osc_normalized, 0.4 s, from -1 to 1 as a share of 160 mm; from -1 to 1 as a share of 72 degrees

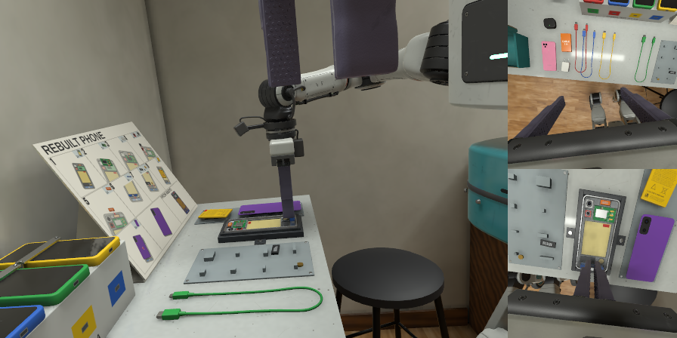R 321 -418 43, 0 0 -100, -23 -97 0, 8. L 422 126 326, 0 0 -100, 0 -100 0, 128. Camera 494 344 313, -14 -97 -21, -98 16 -11

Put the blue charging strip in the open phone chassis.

[-0.003, 0.002, -0.064, 0.000, 0.000, 0.000, 0.89, 0.000, 0.000, 0.000, 0.000, 0.000, 0.000, -1.00]
